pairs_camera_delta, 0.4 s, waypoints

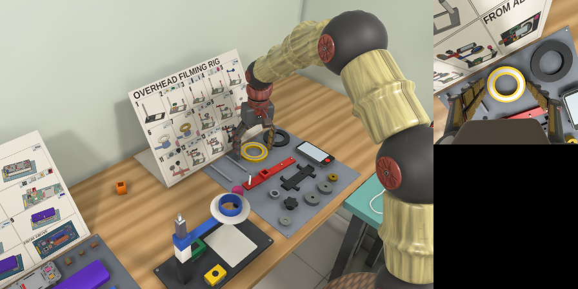R 122 16 1196, 0 77 64, 96 -19 23, 102. Base. Camera 795, 0 -77 -64

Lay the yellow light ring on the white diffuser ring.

position x=+0 y=+0 z=-1 rotation rx=-0.1 ry=+0.0 rz=+0.0 grip=-20 | base forward=+0 left=+0 turn_left=+0.0
